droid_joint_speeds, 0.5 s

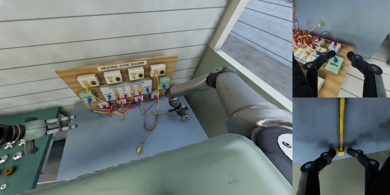R joints 77 35 -129 85 -76 -18 169, 407 -427 19, -18 -54 -82, 93 -35 3, 23, tips 0 -21 145, 23 102 129, 0 20 146, -23 103 129. L joints 122 105 -123 129 -62 3 23, 414 369 272, 39 -38 -84, 12 93 -36, 25, tips 0 22 145, 23 -103 129, 0 -20 147, -23 -103 129. Torso joints 858. Base. Camera 126 -17 776, 58 -15 -80, -24 -97 0

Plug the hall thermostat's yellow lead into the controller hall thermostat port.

[0.00, 0.00, 0.00, 0.00, 0.00, 0.00, 0.00, 0.95, 0.000, 0.011, 0.000, 0.000, 0.000, 0.000, 0.000, -0.009, 0.000, 0.000, 0.000, 0.000, 0.00, 0.00, 0.00, 0.00, 0.00, 0.00, 0.00, 0.80, 0.000, 0.000, 0.000, 0.000, 0.000, 0.000, 0.000, 0.000, 0.000, 0.000, 0.000, 0.000, 0.000, 0.000, 0.000, 0.000]
